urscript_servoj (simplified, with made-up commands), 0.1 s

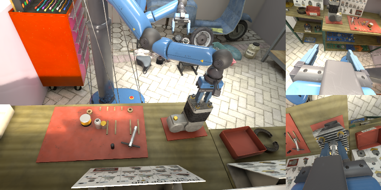R joints 11 47 57 0 -104 -130, 676 -325 233, 0 1 -100, 87 50 0, 30. L joints 30 -6 126 63 -111 -68, 408 189 278, 33 -77 -54, -92 -39 0, 94. Torso joints 775. Base. Camera 612 -946 803, -24 65 -72, 90 43 8
right: servoj([0.1834, 0.8136, 0.9974, 0.0053, -1.8111, -2.2709])
right: rq_move(175)
left: servoj([0.5216, -0.1059, 2.1921, 1.1002, -1.9333, -1.1804])
left: rq_move(0)
set_torso([0.775])
set_base([0.000, 0.000, 0.0000])

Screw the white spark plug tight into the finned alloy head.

right: servoj([0.1835, 0.8140, 0.9966, 0.0054, -1.8105, -2.2699])
right: rq_move(255)
set_base([0.000, 0.000, -0.0001])
